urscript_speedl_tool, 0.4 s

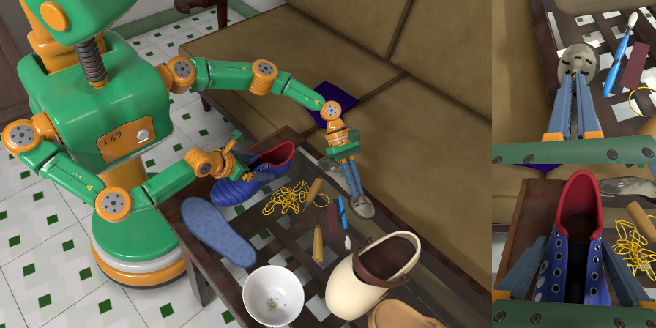R 47 780 643, 66 60 45, 56 0 -83, 73. L 303 804 577, 33 64 -69, -90 0 -43, 5. Camera 1273, 0 77 64, 100 -1 0

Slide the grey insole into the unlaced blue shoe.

speedl(in_tool([0.000, 0.001, 0.001, 0.00, 0.00, 0.00]), a=5) # right
rq_move(52) # right
speedl(in_tool([0.060, 0.013, -0.125, -0.06, -0.08, 0.11]), a=5) # left
rq_move(255) # left
